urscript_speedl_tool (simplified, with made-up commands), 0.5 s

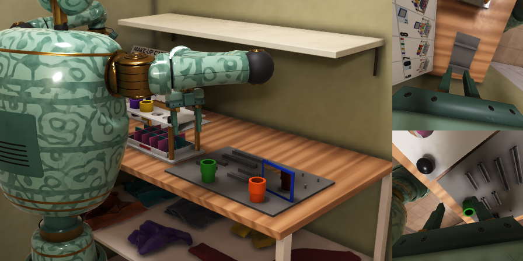R -33 546 1584, 7 98 -16, 93 0 36, 64. L -377 458 2059, 0 100 -1, -73 -1 -68, 27. Base. Camera 685, 0 33 94, 100 1 0

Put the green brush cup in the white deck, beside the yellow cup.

right: speedl(in_tool([-0.145, 0.044, 0.103, -0.02, -0.14, -0.08]), a=5)
right: rq_move(107)
left: speedl(in_tool([0.000, 0.000, 0.000, 0.00, 0.00, 0.00]), a=5)
left: rq_move(193)
set_base([0.000, 0.000, 0.000])
